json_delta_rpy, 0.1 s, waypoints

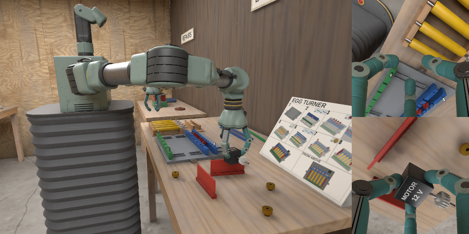R 513 -365 112, 0 0 -100, 14 -99 0, 40, tips 0 -21 147, 27 15 146, -27 16 146. L 340 300 163, 0 0 -100, 47 88 0, 39, tips 0 27 146, 24 -14 147, -24 -14 146. Base. Camera 171 -1009 387, 22 95 -21, 97 -23 -2

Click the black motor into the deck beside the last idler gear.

{"right": {"position": {"x": 30.8, "y": 111.3, "z": 17.0}, "rotation": {"roll": -0.1, "pitch": 0.1, "yaw": -41.1}, "grip": 0.18, "thumb": {"thumb_x": 0.0, "thumb_y": 10.5, "thumb_z": -4.1}, "index": {"index_x": -20.7, "index_y": -8.1, "index_z": -8.8}, "middle": {"middle_x": 21.7, "middle_y": -10.1, "middle_z": -9.9}}, "left": {"position": {"x": 0.4, "y": -0.6, "z": 0.0}, "thumb": {"thumb_x": 0.0, "thumb_y": -0.1, "thumb_z": 0.0}, "index": {"index_x": 0.3, "index_y": 0.4, "index_z": 0.2}, "middle": {"middle_x": -0.2, "middle_y": 0.3, "middle_z": -0.2}}, "base": {"forward": 0.3, "left": -0.6, "turn_left": 0.0}}
